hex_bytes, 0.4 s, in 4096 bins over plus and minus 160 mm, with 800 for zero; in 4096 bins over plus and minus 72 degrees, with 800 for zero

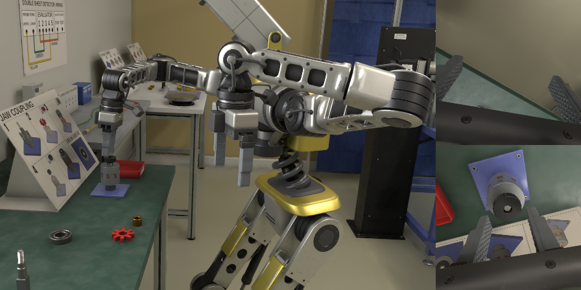R -310 401 1288, -9 99 -9, -2 -9 -100, 46. L 38 278 811, 0 100 0, 36 0 -93, 110. Base. Camera 1322, 1 28 96, 100 -5 0

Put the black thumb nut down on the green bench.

8548168A489186A9DF95E800800800800800800000800800800
